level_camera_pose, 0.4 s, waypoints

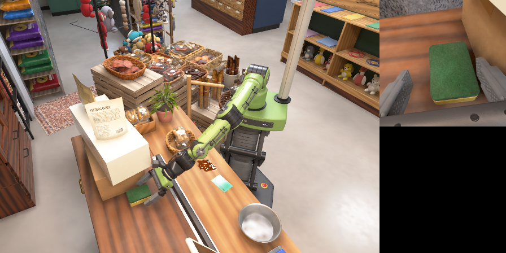R -196 916 654, -78 53 -33, -43 -8 90, 94. Camera 1815, 0 65 76, 100 0 0
R451729413422553467457492590094

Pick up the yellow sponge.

R450732413422553468457491590094
